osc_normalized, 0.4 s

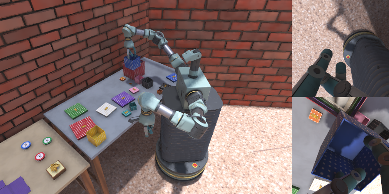R 480 -458 1113, -2 3 -100, -73 68 4, 71, tips 0 34 130, 44 25 155, -41 22 156. L 402 421 1086, 0 0 -100, 69 -72 0, 32, tips 0 -34 130, 16 -14 157, -15 -7 155. Base. Camera 462 1126 1936, -6 -76 -64, -100 9 -1

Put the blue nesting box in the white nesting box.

[-0.047, -0.536, 0.073, -0.002, 0.005, -0.014, -0.32, 0.000, 0.000, 0.000, 0.000, 0.000, 0.000, 0.000, 0.000, 0.000, 0.000, -0.003, 0.001, 0.000, 0.000, 0.000, 0.54, 0.000, 0.000, 0.000, 0.000, 0.000, 0.000, 0.000, 0.000, 0.000, 0.000, 0.000, 0.000]
